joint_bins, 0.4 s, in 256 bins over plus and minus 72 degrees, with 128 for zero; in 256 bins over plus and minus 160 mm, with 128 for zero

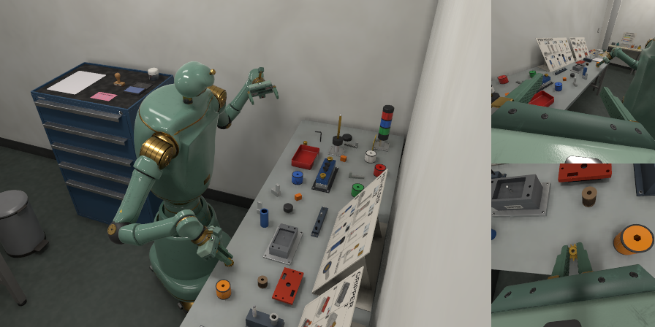R joints -6 46 27 128 83 -89 -156, 454 -411 47, 62 15 -77, 24 -97 0, 15. L joints -3 33 71 125 -86 117 -85, 299 383 262, 53 -84 -9, -84 -52 -14, 110. Torso joints 230. Base. Camera 915 -1253 1157, -33 74 -59, 92 38 -4

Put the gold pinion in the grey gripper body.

128 129 129 129 129 127 130 0 128 128 128 128 128 128 128 255 128 128 128 128
